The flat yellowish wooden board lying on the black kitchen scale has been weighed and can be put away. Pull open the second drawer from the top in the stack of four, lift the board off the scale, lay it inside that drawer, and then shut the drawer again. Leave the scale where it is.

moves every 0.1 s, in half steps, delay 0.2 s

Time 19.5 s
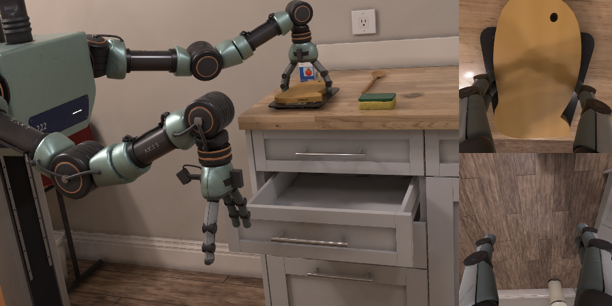C517 R483620510500600500539500592126t500425646i512574647m488574647e414588538 L544602720502600505592500461122t500568645i512431646m488428645e468568702

L496490498t500484505i500512504m500519504
L494492497t500474505i500516504m500520504
L496490500m500518504
L496490500t500474504i500517503m500519504
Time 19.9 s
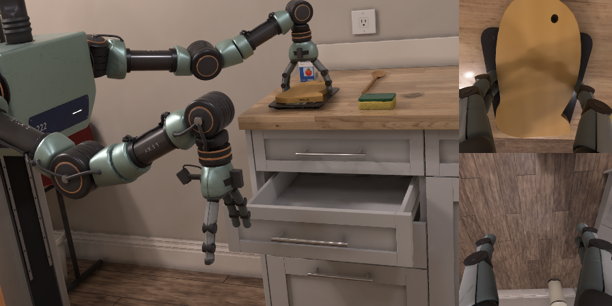C517 R483620510500600500539500592126t500425646i512574647m488574647e414588538 L544601720502600505592500461120t500569646i512434647m488431647e468567702

L494486497
L494482497
L496474500
L496468498500500502500
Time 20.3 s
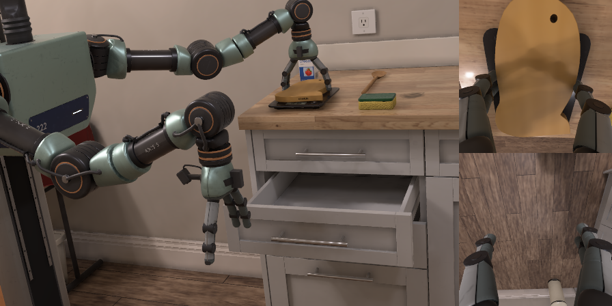C517 R483620510500600500539500592126t500425646i512574647m488574647e414588538 L544600720502600505592500461119t500568646i512434647m488431647e468567702

L494464497
L494466497500500502500
L494476499
hold
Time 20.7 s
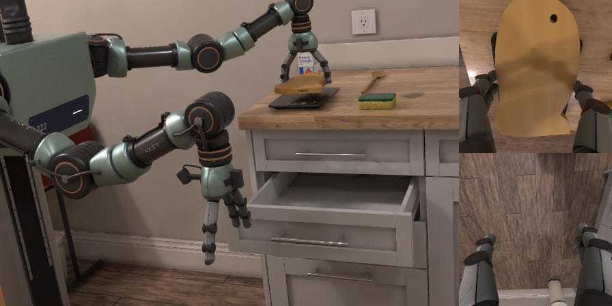C517 R483620510500600500539500592126t500425646i512574647m488574647e414588538 L544594720501600505592501461119t500568646i512434647m488431647e470562700

hold
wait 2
L494494497
L494492495
hold
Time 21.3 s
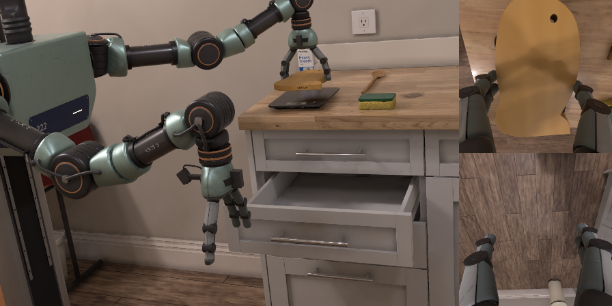C517 R483620510500600500539500592126t500425646i512574647m488574647e414588538 L544592720501600505592501461119t500568646i512434647m488431647e470560700

hold
L494496497
hold
L494496495
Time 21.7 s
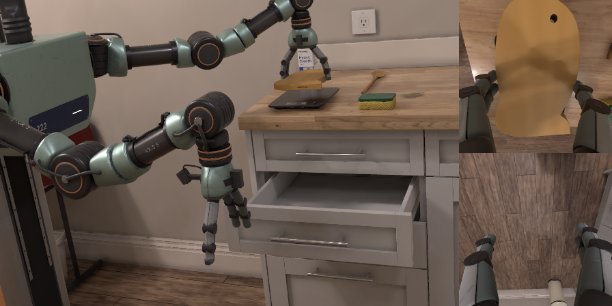C517 R483620510500600500539500592126t500425646i512574647m488574647e414588538 L544592719501600505592501461119t500568646i512434647m488431647e470560700

L498494484498506500500
L501496468498516500500
L511498451500524502500
L520498438500532502500
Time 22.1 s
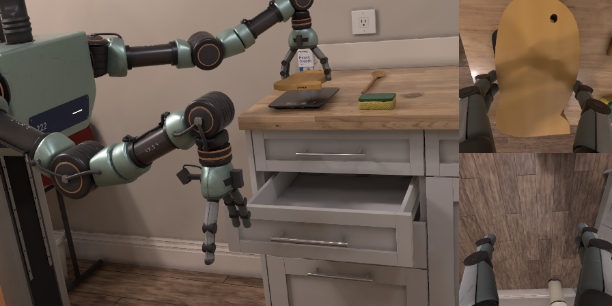C517 R483620510500600500539500592126t500425646i512574647m488574647e414588538 L545592717501600504591501458119t500568646i512434647m488431647e470560699

L521498428498536498500
L517500427499536494500
R496498500 L511498427501536494500
L503496422503536494500
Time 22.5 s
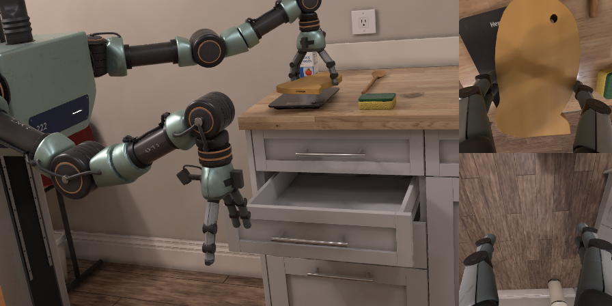C517 R483620509500600500539500592126t500425646i512574647m488574647e414588538 L550593703502600503578501437119t500568646i512434647m488431647e473557692

L498494419502536498500
L494492419502536502500
L494490419501536506500
L491490423501536508500
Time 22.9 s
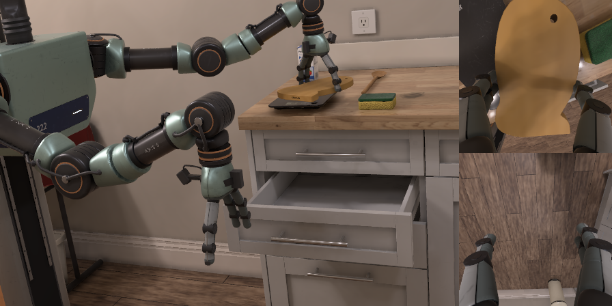C517 R483620510500600500539500592126t500425646i512574647m488574647e414589538 L551593689505600504560500420119t500568646i512434647m488431647e473562684

L489490423501536508500t500475503i500518503m500521503
L487492424499536506500
L487492426498536504500
L487494426498536502500
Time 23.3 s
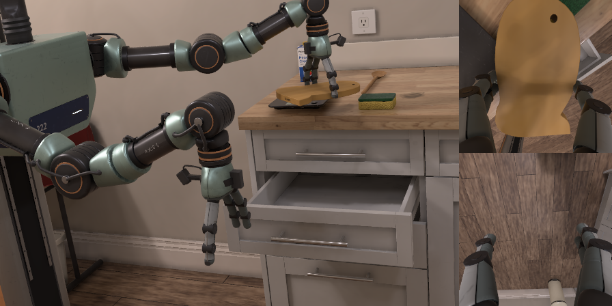C517 R483620509500600500539500592126t500425646i512574647m488574647e414589538 L550592669500600504532504406119t500568646i512434647m488431646e474558673

L485494428500536500500t500476504m500520504
L485496428500536500500
L485498430498536500500
L484502432498536498500
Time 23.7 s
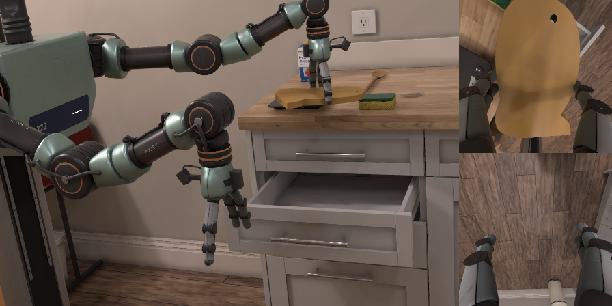C517 R483620509500600500539500592126t500425646i512574647m488574647e414589538 L549591655500600503508503400119t500568646i512434647m488431646e473558665

L481522446498534498500
L480548462498532500500
L477574484498526500500
L476594502498518498500
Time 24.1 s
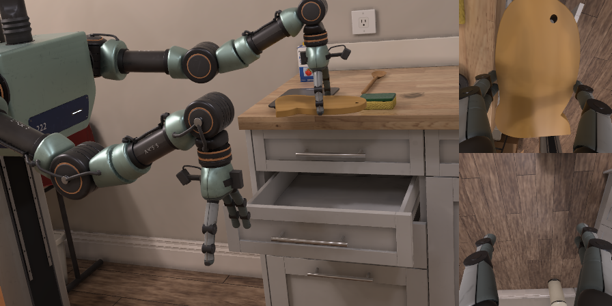C517 R483620509500600500539500592126t500425646i512574647m488574647e414589538 L546595640502600502478503403119t500569646i512434647m488431646e472562658

L477600514500514498500
L476598516500514498500
L471598513498510498500
L466598515498506498500
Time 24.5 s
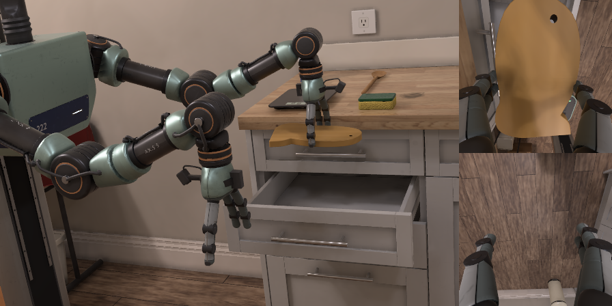C517 R483620509500600500539500592126t500425646i512574647m488574647e414589538 L542614639503600501465502406119t500569646i512434647m488431646e467581659

L466596519500502498500
L468594523500500498500
L471596529500500498500
L479594532
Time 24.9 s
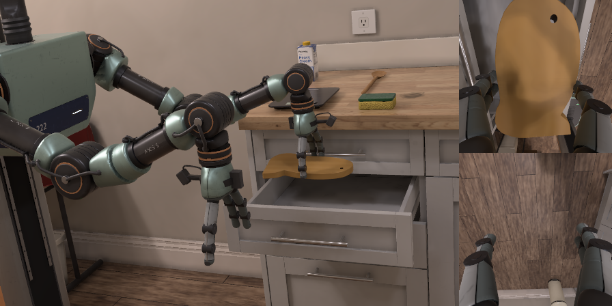C517 R483620509500600500539500592126t500425646i512574647m488574647e414589538 L535639643505600501460503408119t500569646i512434647m488431646e459598664

L486596523
L491598511
L496588502
L498570500
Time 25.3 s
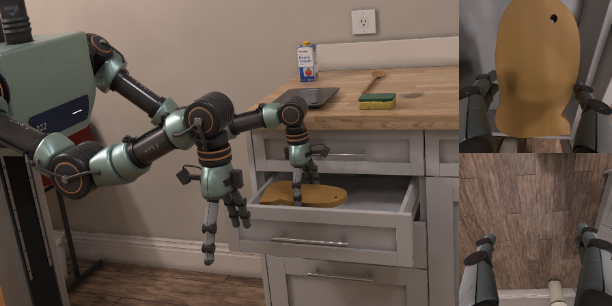C517 R483620509500600500539500592126t500425646i512574647m488574647e414589538 L531661649506600500460503408119t500569646i512434647m488431646e451608670

L498546500
L496526500
L498516500
L498514500500500498500t500481504i500514503m500517504
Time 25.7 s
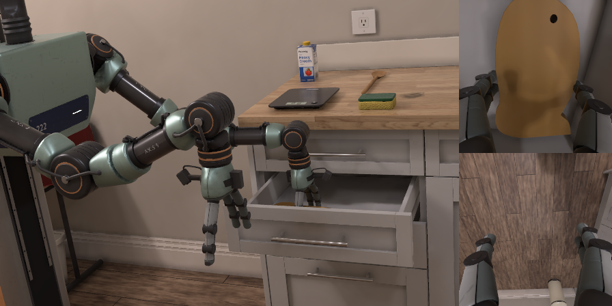C517 R483620509500600500539500592126t500425646i512574647m488574647e414588538 L531676649506600501460503408119t500569646i512434647m488431646e451608669

L498506500t500493502i500505502m500506502
L496498500t500501500i500499500m500499500
L496496500t500502500i500498500m500498500
L498492500t500503500i500497500m500497500
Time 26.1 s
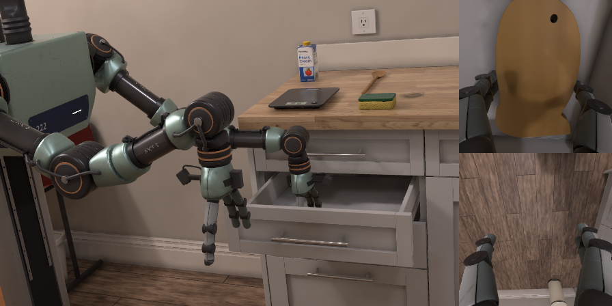C517 R483620509500600500539500592126t500425646i512574647m488574647e414588538 L531679649507600500460503408121t500569646i512433647m488430646e451608668

L498474500t500503500i500496500m500496500
L496452500t500508497i500491497m500492497
L492430497i500492497m500494498
L489410491m500496498
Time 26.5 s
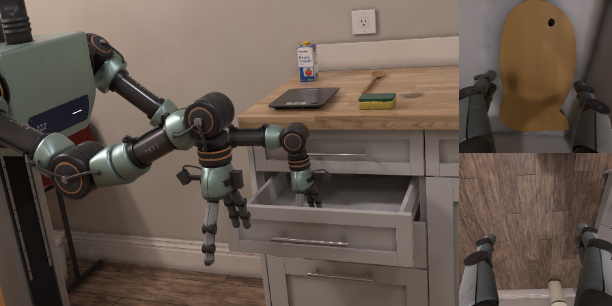C517 R483620509500600500539500592126t500425646i512574647m488574647e414588538 L531675649507600501460503408126t500573646i512429647m488426646e450608669

L487402487
L483406486
L485422487
L491446491i500499500
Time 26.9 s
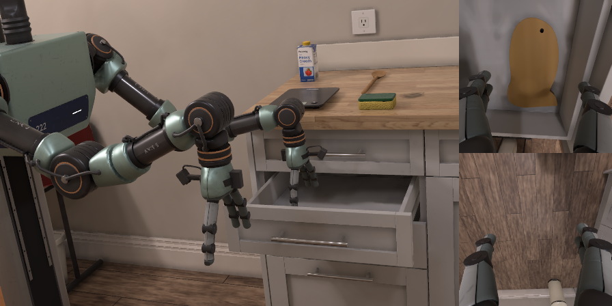C517 R483620509500600500539500592126t500425646i512574647m488574647e414588538 L529659647507600501460503408126t500579643i512422644m488421644e449610670

L494472495
hold
hold
hold
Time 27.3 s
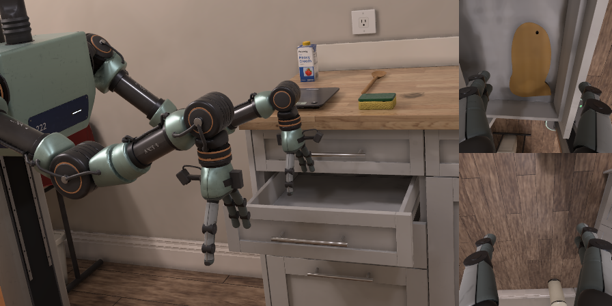C517 R483620509500600500539500592126t500425646i512574647m488574647e414588538 L527647645507600501460503408126t500580643i512421644m488421644e450609669

hold
L500498502
hold
L500498502
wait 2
L490496483502508500500
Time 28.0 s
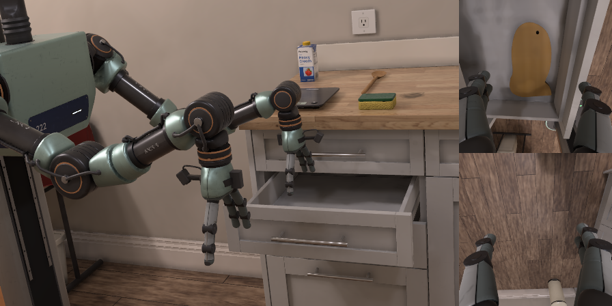C517 R483620509500600500539500592126t500425646i512574647m488574647e414588538 L528647645506600501460503408126t500580643i512421644m488421644e450608669

L480496462504516502500
L469494441504524504500
L465492426506530505500
L462494418505534507500
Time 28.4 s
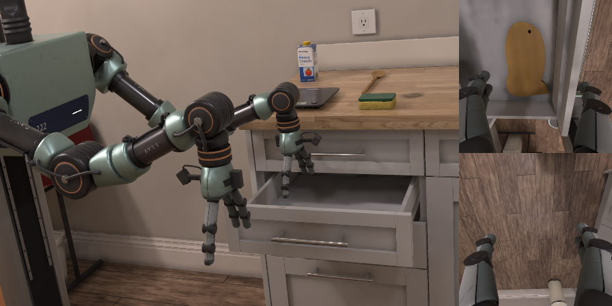C517 R483620509500600500539500592126t500425646i512574647m488574647e414588538 L525647640505600502453504412126t500580643i512421644m488421644e449609665

L460496418505536511500
L460498416505536511500
L460502418505534511500
L460506418503536510500
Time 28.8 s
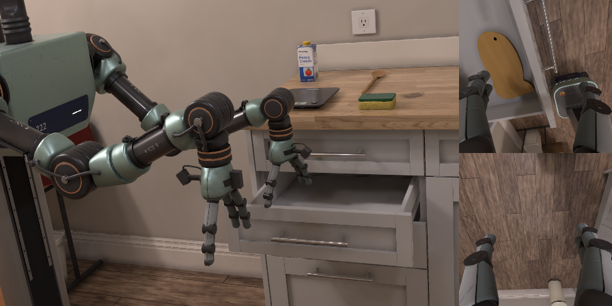C517 R483620509500600500539500592126t500425646i512574647m488574647e414588538 L517646622500600505431504428126t500580643i512421644m488421644e446608652

L461510422503534508500
L468530437503530506500
L478552458502526502500
L488562483502520496500
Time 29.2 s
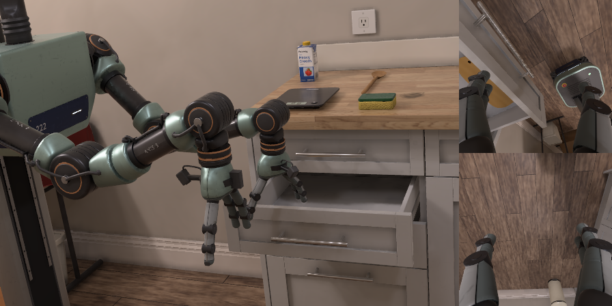C517 R483620509500600500539500592126t500425646i512574647m488574647e414588538 L508648604495599509414500449126t500580643i512421644m488421644e443603638

L498560504503514492500
L504542520503508490500
L509518531503504490500
L514506540505502490500
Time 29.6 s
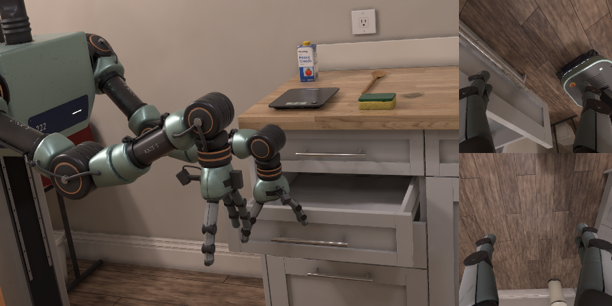C517 R483620509500600500539500592126t500425646i512574647m488574647e414589538 L507661600498599512408503460126t500580643i512421644m488421644e440604635

L517504550509500491500
L526508569517498490500
L532512587521498488500m500495498
L535512598523498488500
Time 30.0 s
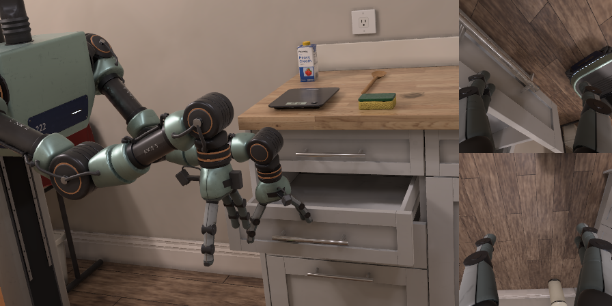C517 R483620509500600500539500592126t500425646i512574647m488574647e414588538 L510664609506598518408512464126t500580643i512421644m488426646e437608638

R498496504 L535512598523496488500m500493497
L535512594523496488500m500492497
R498498502 L535510594525496490500m500491496
L535508594523498490500m500491496
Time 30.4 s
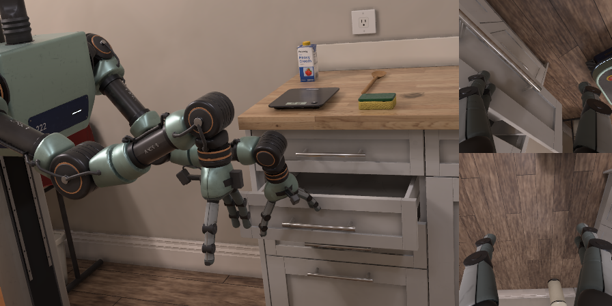C517 R483620509500600500538500592126t500425646i512574647m488574647e414588538 L518667629514593534409526467126t500580643i512421644m488425645e438611645

L537508594523498490500
L530508581519498490500m500491496
L526504565515498491500m500491496
L521506556513498493500m500494497
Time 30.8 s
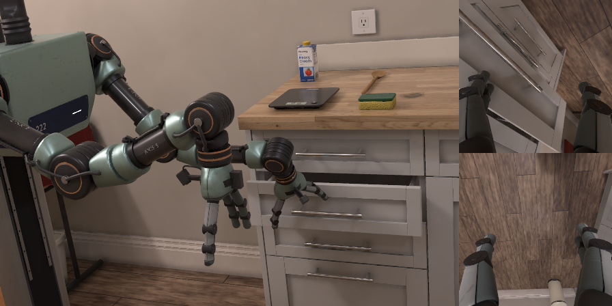C517 R483620509500600500539500592126t500425646i512574647m488574647e414588538 L526670648520585549411537472126t500580643i512421644m488422644e441612651

L519502550511498493500
L514502544511498495500m500496498
L511500535508500497500
L509498527504500496500m500498498
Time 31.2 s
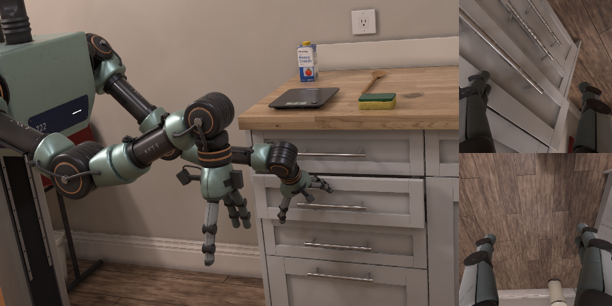C517 R483620509500600500539500592126t500425646i512574647m488574647e414588538 L531671660524579557413544476126t500580643i512421644m488419643e444611656

L506498521m500498498
L505500515502498498500m500501500
L505500515m500503502
L505500515504500498500m500504502
